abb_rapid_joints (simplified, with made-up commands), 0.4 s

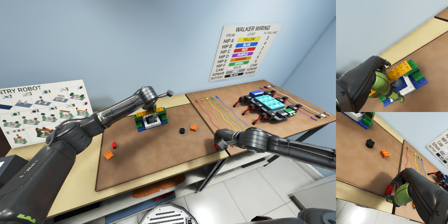R joints 49 84 -73 133 37 -54 63, 378 -304 25, -1 1 -100, 100 5 -1, 16, tips 16 24 124, 16 65 125, 7 45 63, -10 42 56, -22 42 51. L joints 72 13 -73 79 36 -86 74, 600 22 83, 0 -5 -100, -97 -22 1, 70, tips 16 11 123, 15 -103 125, 6 -44 74, -10 -40 63, -21 -39 56. Torso joints 393. Base. Camera 104 -12 547, 72 -8 -68, -12 -99 0
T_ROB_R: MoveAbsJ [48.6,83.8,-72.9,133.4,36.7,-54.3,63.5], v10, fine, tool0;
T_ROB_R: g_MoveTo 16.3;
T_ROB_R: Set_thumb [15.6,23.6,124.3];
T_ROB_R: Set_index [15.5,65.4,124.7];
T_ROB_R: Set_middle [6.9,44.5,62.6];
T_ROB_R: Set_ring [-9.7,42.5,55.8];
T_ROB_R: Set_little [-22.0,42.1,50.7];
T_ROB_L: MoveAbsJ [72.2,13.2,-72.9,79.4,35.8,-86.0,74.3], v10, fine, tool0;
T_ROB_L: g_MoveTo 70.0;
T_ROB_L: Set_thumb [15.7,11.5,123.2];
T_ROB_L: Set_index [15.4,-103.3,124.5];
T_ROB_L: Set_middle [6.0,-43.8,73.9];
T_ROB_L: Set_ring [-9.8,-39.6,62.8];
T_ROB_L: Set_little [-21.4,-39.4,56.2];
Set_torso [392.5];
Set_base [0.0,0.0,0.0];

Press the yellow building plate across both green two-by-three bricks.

T_ROB_R: MoveAbsJ [48.5,83.7,-72.9,133.3,36.2,-54.1,63.8], v10, fine, tool0;
T_ROB_R: g_MoveTo 1.2;
T_ROB_R: Set_thumb [17.5,38.8,121.1];
T_ROB_R: Set_index [17.3,54.5,121.9];
T_ROB_R: Set_middle [6.9,44.5,62.5];
T_ROB_R: Set_ring [-9.8,42.7,55.7];
T_ROB_R: Set_little [-21.4,41.2,51.4];
T_ROB_L: MoveAbsJ [72.4,13.2,-72.7,79.5,36.0,-86.3,74.2], v10, fine, tool0;
T_ROB_L: g_MoveTo 71.8;
T_ROB_L: Set_thumb [15.4,11.5,123.3];
T_ROB_L: Set_index [15.2,-105.3,124.1];
T_ROB_L: Set_middle [6.0,-43.9,74.1];
T_ROB_L: Set_ring [-9.8,-40.2,65.4];
T_ROB_L: Set_little [-21.6,-39.3,59.1];
Set_base [0.1,0.0,0.0];
